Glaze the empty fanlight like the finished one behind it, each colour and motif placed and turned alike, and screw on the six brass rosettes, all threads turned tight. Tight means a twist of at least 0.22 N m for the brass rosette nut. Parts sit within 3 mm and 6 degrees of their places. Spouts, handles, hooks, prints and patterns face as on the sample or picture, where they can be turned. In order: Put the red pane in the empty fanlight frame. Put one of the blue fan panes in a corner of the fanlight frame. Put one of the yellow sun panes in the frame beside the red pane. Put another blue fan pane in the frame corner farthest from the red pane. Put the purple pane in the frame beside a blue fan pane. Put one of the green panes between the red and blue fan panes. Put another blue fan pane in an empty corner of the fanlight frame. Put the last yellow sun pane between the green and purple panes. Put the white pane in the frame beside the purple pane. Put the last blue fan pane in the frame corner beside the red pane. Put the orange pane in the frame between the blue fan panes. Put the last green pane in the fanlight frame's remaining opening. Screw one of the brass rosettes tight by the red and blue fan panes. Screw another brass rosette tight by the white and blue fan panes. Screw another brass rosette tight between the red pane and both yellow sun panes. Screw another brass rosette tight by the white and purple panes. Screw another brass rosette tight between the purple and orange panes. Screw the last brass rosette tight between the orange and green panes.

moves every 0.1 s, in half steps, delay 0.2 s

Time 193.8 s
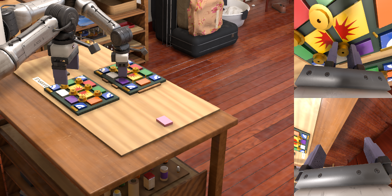C529 R438660571500600500481500402094e387635512 L470737728500600500467500406026e409663775

L499498503500624500500
L499498503500626500500
L499498503500626500500e500496500
L499498503500624500500
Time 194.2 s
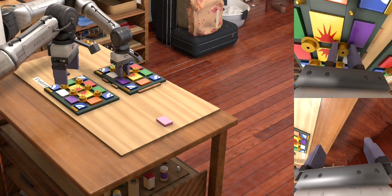C529 R438660571500600500481500402094e387635512 L470737728500600500410500457026e409664775

L499498503500624500500
L499498503500626500500e499500498
L501498502500626500500
L501498502500626500500
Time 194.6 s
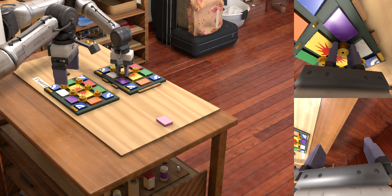C529 R438660571500600500481500402094e387635511 L470737728500600500410500544026e409663775

L501498502500624500500e500498500
L501498502500622500500
L501498502500614500500
L501498502500596500510e501496497
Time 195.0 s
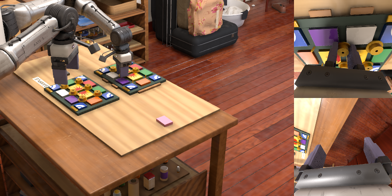C529 R438660571500600500481500402094e387635512 L470737728500600500477500597026e409663775

L501498502500558500507
hold
hold
hold
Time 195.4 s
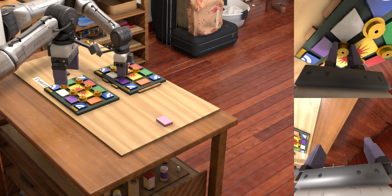C529 R438660571500600500481500402094e387636512 L470737728500600500523500597034e409662775

hold
hold
hold
hold
L500500500500456500500
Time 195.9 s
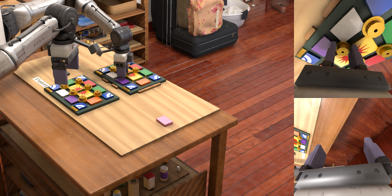C529 R438660571500600500481500402094e387636512 L470737729500600500522500597033e409662775

L500500500500410500500
L500500500500384500500
L500500500500378500500e500498500
L500500500500376500500
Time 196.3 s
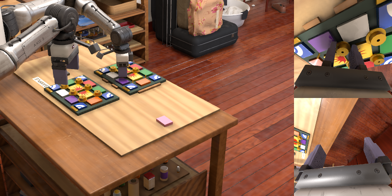C529 R438660571500600500481500402094e387636512 L470737729500600500461500592033e409663775

L502500499500376500500
L500500500500374500500e501498497
L500498500500374500500
L500498500500376500500
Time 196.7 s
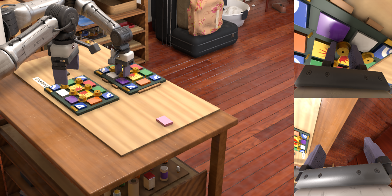C529 R438660571500600500481500402094e387635512 L470737729500600500407500537033e409663775

L500500500501376502500
L500500500500374500500e502500499
L500502500500374500500
L500502500500376500500
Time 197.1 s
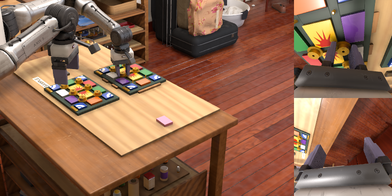C529 R438660571500600500481500402094e387635512 L470737729500600500413500450033e409663775

L500500500500376500500e502500496
L500498500500374500500
L500498500500374500500
L500500500500376500500e500500500
